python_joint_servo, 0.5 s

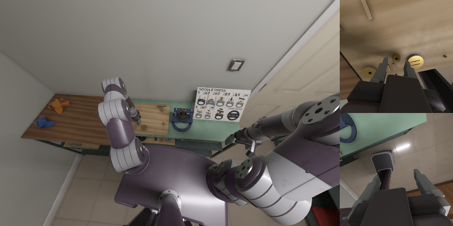R joints 28 -5 28 133 0 24 -28, 258 -292 332, 0 0 -100, 0 -100 0, 94. L joints 33 59 30 81 1 11 -51, 379 393 66, -1 -1 -100, -29 -96 1, 46. Torso joints 874. Camera 9 16 934, 51 12 -85, 23 -97 0
right.servo_j([0.485, -0.088, 0.487, 2.319, -0.003, 0.424, -0.482])
right.gripper.move(0.094)
left.servo_j([0.571, 1.021, 0.525, 1.406, 0.021, 0.199, -0.890])
left.gripper.move(0.046)
torso.move(0.874)

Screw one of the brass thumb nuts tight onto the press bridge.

right.servo_j([0.485, -0.093, 0.494, 2.316, -0.003, 0.426, -0.483])
left.servo_j([0.569, 1.164, 0.449, 1.369, 0.022, 0.169, -0.889])
